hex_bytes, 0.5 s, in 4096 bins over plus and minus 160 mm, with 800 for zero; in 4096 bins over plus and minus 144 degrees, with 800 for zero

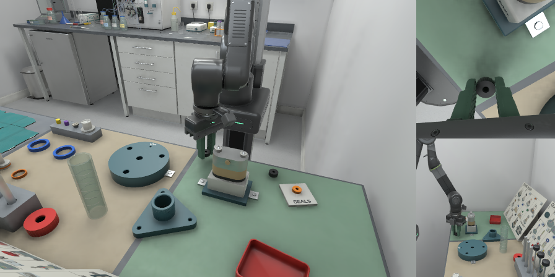R 1 399 551, 0 100 0, -75 0 -66, 23. Base. Camera 1279, 1 54 84, 100 -2 0

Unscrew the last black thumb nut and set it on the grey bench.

8047FC89C8027FF822B06800800800
